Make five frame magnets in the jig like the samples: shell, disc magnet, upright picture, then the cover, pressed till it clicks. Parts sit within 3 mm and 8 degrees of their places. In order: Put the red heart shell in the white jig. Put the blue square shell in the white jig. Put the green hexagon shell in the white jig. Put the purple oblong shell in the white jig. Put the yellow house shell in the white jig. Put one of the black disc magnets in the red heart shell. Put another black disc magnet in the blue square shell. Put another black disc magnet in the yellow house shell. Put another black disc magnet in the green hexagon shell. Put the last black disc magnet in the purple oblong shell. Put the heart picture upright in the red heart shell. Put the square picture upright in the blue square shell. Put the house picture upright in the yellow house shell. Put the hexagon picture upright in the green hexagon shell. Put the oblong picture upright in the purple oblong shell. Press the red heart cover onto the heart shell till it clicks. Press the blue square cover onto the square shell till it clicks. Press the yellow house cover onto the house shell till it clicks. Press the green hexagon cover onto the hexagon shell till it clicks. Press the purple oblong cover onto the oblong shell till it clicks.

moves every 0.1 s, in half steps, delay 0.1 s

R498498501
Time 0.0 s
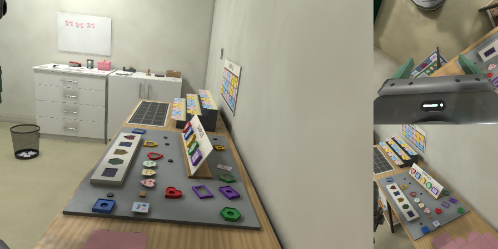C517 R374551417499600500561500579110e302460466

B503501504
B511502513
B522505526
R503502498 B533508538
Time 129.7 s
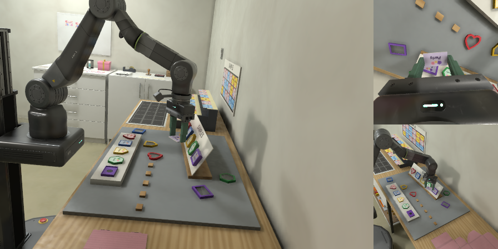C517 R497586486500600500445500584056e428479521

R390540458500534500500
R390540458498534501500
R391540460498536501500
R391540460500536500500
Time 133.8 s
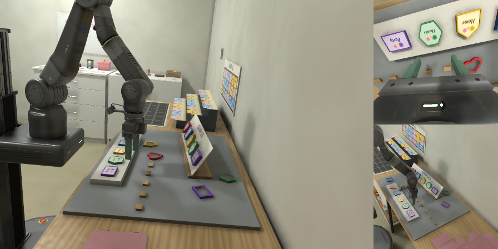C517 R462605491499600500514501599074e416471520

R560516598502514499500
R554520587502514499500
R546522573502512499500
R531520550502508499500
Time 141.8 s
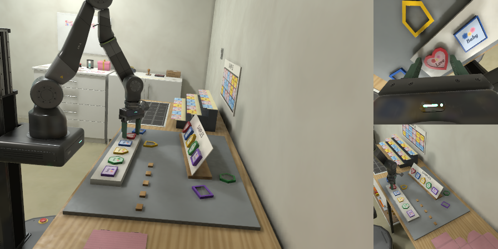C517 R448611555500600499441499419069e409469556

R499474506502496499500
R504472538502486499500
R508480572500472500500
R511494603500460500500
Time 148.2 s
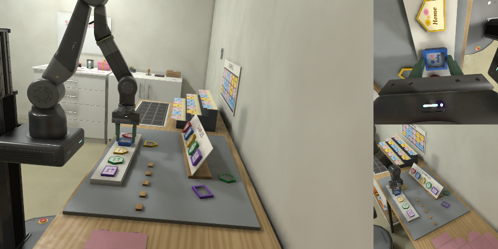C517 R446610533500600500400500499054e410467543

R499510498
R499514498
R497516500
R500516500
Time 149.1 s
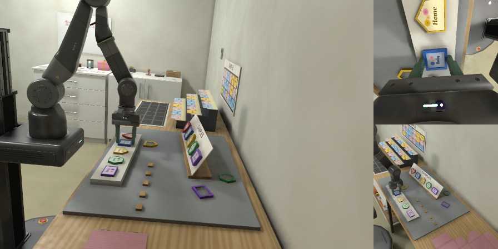C517 R446611532500600500400500499054e412468543

hold
hold
hold
R499498498
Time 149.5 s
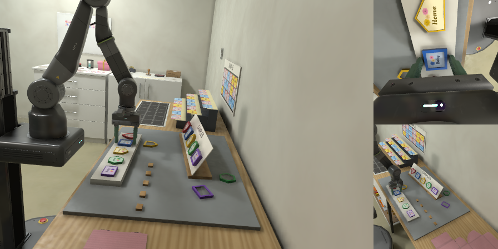C517 R446612533500600500400500500064e412468543

hold
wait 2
R500486500
R501474502500504500505
R510474507500524500500
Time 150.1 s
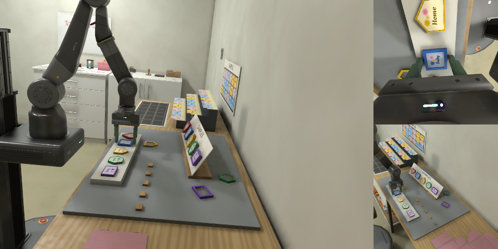C517 R446610532500600500400500500064e410467543

R522484516500546500500
R533492523500562500500
R537496525500572500500
R538498526500578500500
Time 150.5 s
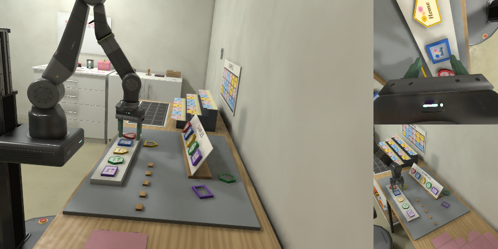C517 R451607535500600500404500530069e408466544

R539500525502578499500
R538504526502578499500
R538506526500578500500
R538510526500578500500
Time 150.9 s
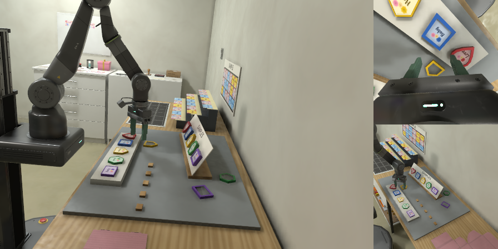C517 R459607541500600500436500577069e412468547

R539512525500576500500
R534512522502568499500
R527512519502558499500
R518512514500542500500
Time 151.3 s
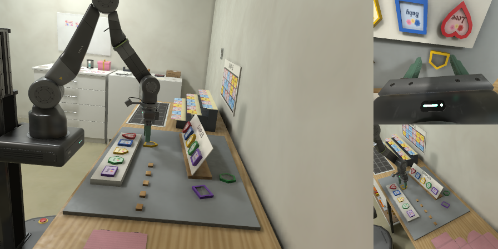C517 R468609546500600500485500599069e418472550

R512512509500526500500
hold
hold
hold
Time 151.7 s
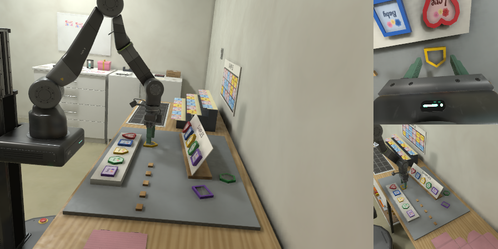C517 R471612549500600500507500600069e422475552

hold
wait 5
R499512498
R497526500
R497526500
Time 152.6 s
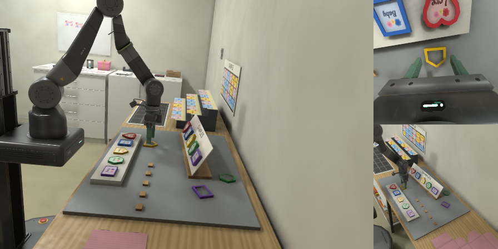C517 R471612549500600500507500600069e422475552

R497516500
R499508498
hold
hold
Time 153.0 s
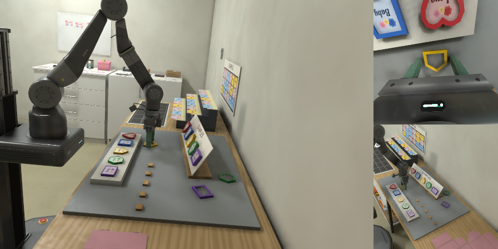C517 R471617548500600500507500600069e426477553

R497498500500502500474
hold
hold
hold
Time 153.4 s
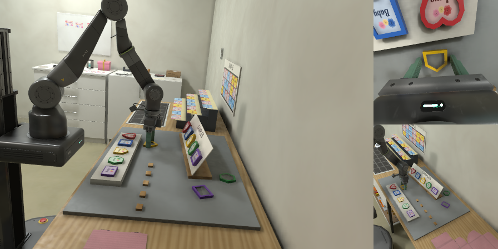C517 R471617548500600500508500600069e426477553

hold
hold
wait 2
R498486497
R494472492
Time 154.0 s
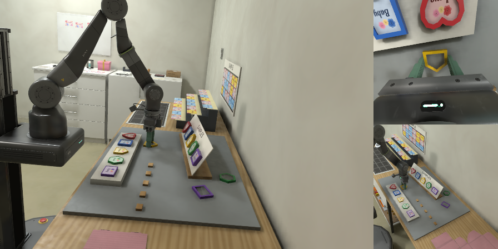C517 R471617548500600500508500600054e426477553

R478462471500498500500
R463458445500496500500
R448462422500496500500
R439470408500496500500
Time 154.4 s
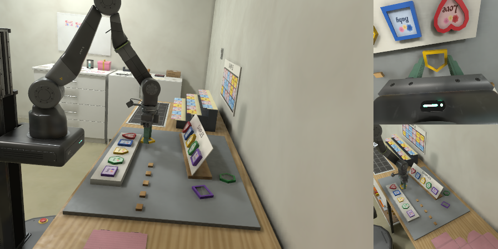C517 R467610543500600500506500600054e419472548

R436482403500496500500
R436492403500496500500
R440498412498496501500
R448502426498496501500
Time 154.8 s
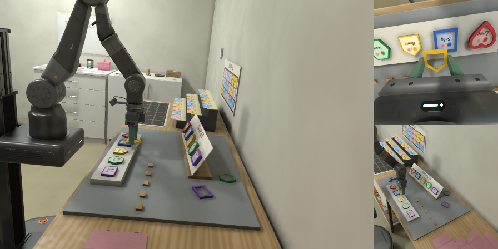C517 R454606523500600501503499600054e410467537

R465506448497496500500
R480508470
R490506487
hold
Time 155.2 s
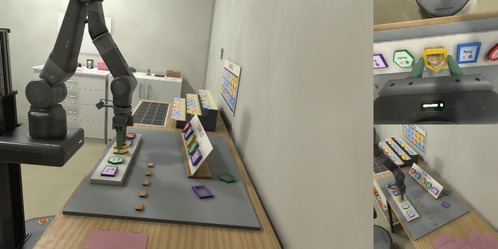C517 R446607511500600500501500600054e408466531

hold
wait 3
R501500502
hold
hold
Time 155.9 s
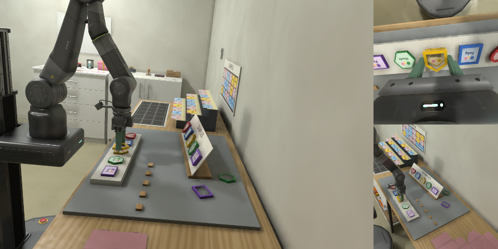C517 R446607511500600500501500600054e408466531

hold
R498510501
R498518501
R497520500
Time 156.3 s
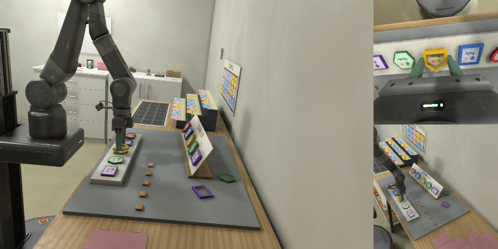C517 R446609511500600500501500600054e409467531

R497516500
R498512501
R498510501
R498512501
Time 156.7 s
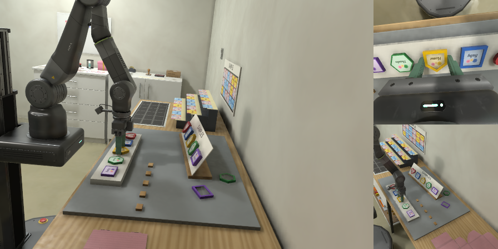C517 R446611511500600500501500600054e413468531

R498516501
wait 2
R498508501
R498500501500500500510
hold
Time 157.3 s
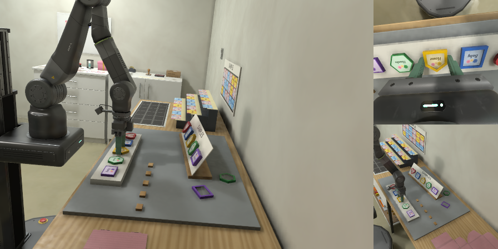C517 R446611511500600500501500600054e413468531

R498500501
hold
hold
hold
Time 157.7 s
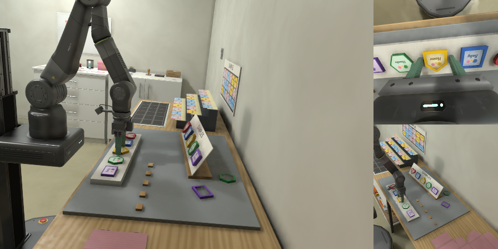C517 R446611511500600500501500600064e413468531

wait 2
R500484500
R506470498500498500507
R533464490500496500500
R567462482500492500500
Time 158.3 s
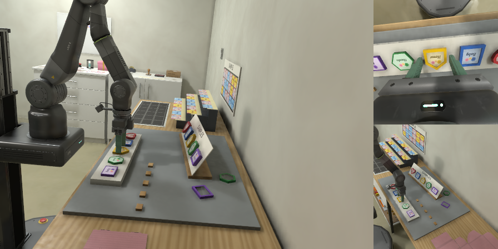C517 R446608511500600500500500600064e410467531

R596462474500488500500
R611460470500486500500
R615460470500484500500
R614460468500484500500
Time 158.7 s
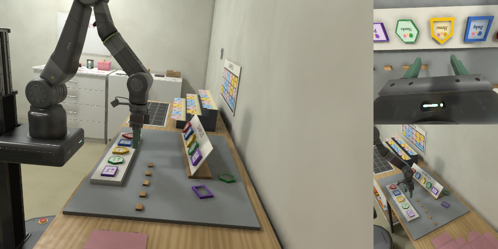C517 R465600505500600500492500600071e413468529

R614460468500486500500
R615460470500486500500
R614460471500484497500
R614460471500484497500
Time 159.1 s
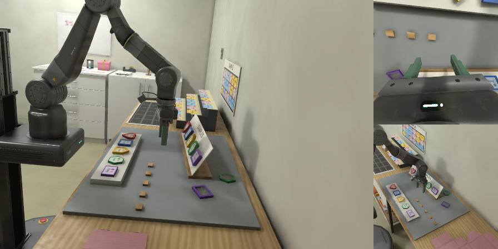C517 R490592499499600500481500598071e424475526

R614460468499486498500
R617464468499486498500
R617474468499484498500
R618488467500484500500
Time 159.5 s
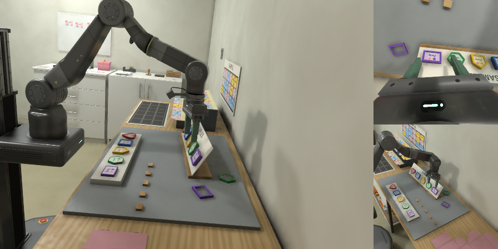C517 R515584492500600500470500595071e437485523

R617508468500486500500
R609530472500486497500
R578568480500490497500
R549600488500494497500
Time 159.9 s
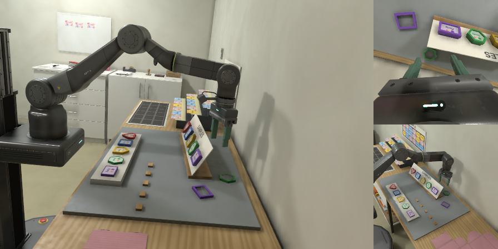C517 R540585485499600500459499591071e455508518

R530606492499496498500
R522592496
R512564499499498498500
R506538501
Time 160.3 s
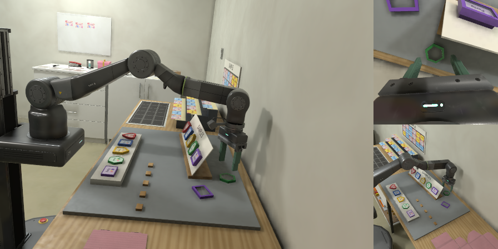C517 R548606483499600500456499590071e464527516

R500514500
hold
R498498501
hold
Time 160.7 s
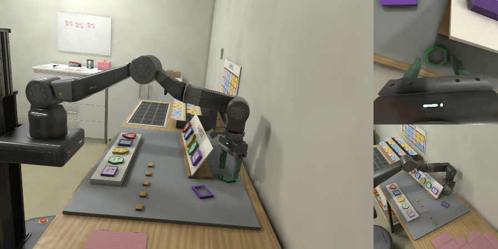C517 R549612483499600500456500590071e465530516

hold
hold
hold
R497496502
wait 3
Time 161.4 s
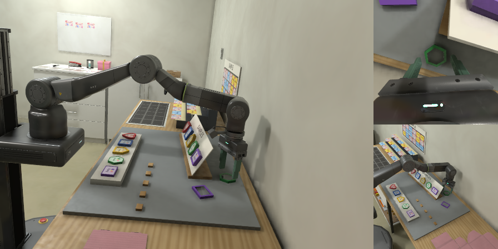C517 R549612483500600500456500590071e465529516

R497512500
R497526500
R498526501
R498516501
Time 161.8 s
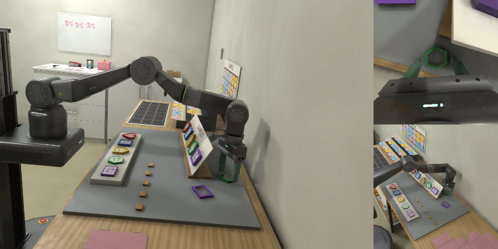C517 R549615483500600500456500590071e466531516

hold
hold
R497498502500498500474
hold
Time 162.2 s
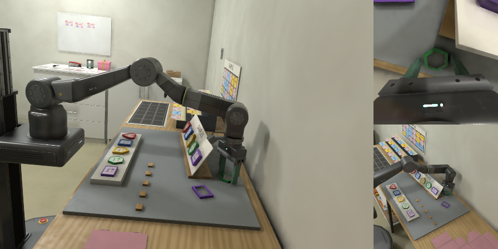C517 R549617483500600500456500590071e466532516

R498498501
hold
hold
hold
R498484501
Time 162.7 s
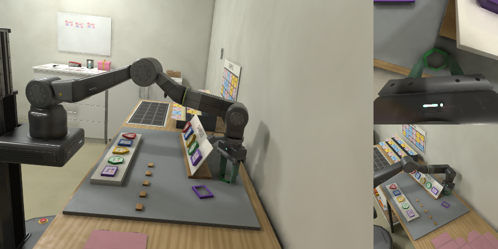C517 R549617483499600500455500589056e466532516

R496466501
R491436502
R487410503
R484386502
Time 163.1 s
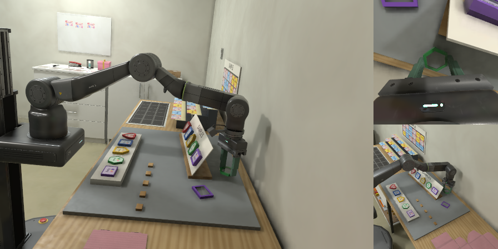C517 R548607483500600500455500589056e465528516

R477378503500500500500
R457386503
R432406504
R404442506500498500500
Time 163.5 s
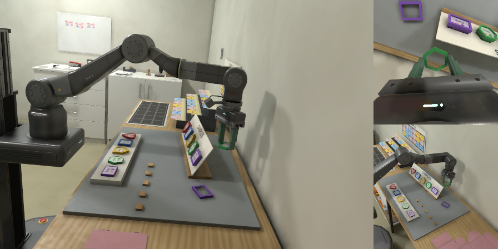C517 R541583483500600500455500589056e457512517

R380480508
R370506509
R370520509500498500500
R373532509
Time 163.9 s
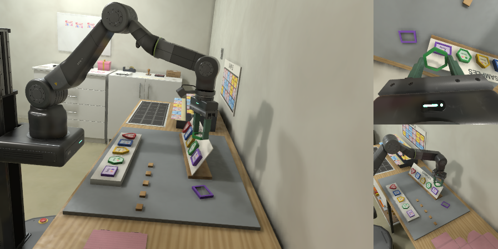C517 R516580484501600500454500589056e439488519

R375540508500498503500
R376546506500498503500
R378546508
R376544509500498500500
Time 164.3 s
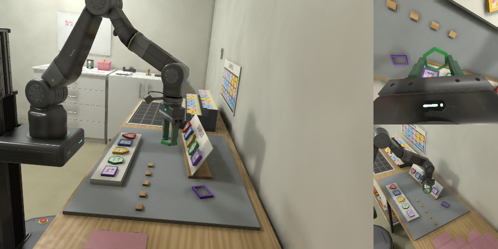C517 R490589486500600500453500588056e425476520

R378544508
R376546506501498502500
R379546507
R392540507498498501500
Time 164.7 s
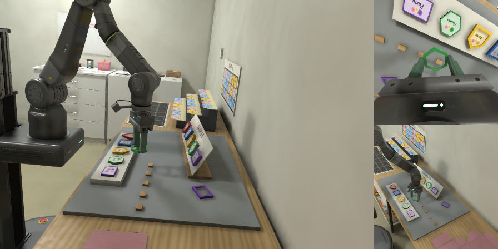C517 R464599487500600500451500587056e415470520

R408534505498498501500
R435526504
R462518504
R485510504
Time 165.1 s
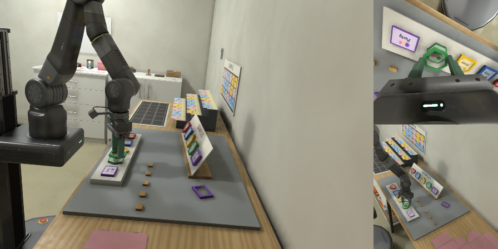C517 R447606488500600500451500587056e410468519

hold
hold
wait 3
R500500500
hold
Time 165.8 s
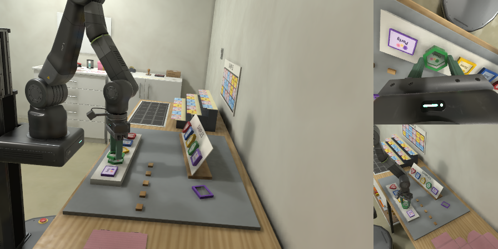C517 R446607489500600500450500587056e411468519

hold
hold
R498508501500498500500
R498518501500496500500
R498520501
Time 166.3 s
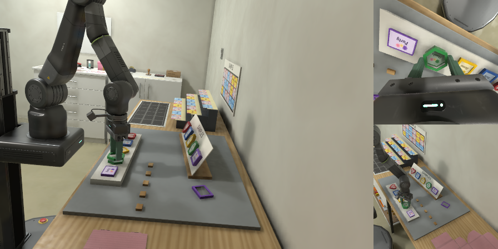C517 R446608489500600500450500586056e411469519

R498514501
R497512500
R497510500
R498514501
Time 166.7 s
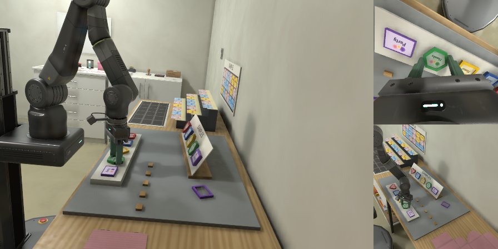C517 R446611489500600500449500586056e414471518

R498516501
R498516501
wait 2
R497508500
R497500500500500500510
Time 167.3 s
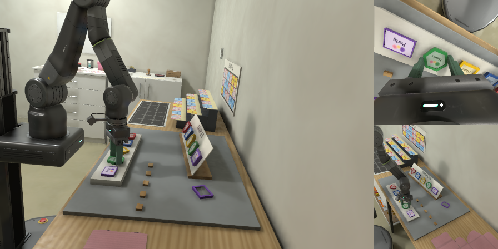C517 R446611489500600500449500586056e415471517

hold
R498500501
hold
hold
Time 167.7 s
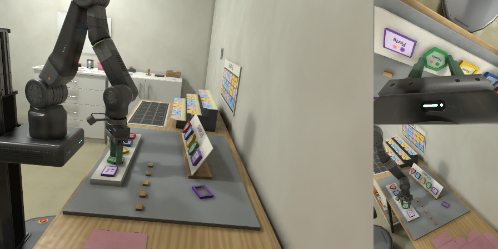C517 R446611489500600500449500586065e414471518

hold
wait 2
R498486501
R505472496500500500515
R532470486500502500500
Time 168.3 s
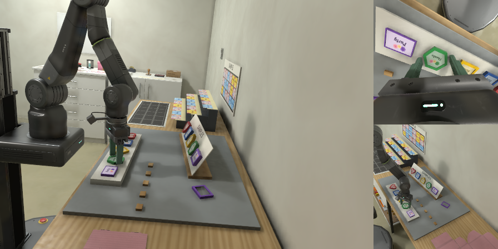C517 R446610488500600500449500586066e414470518

R563474474500504500500
R589480462500506500500
R603486457500506500500
R608492453500506500500
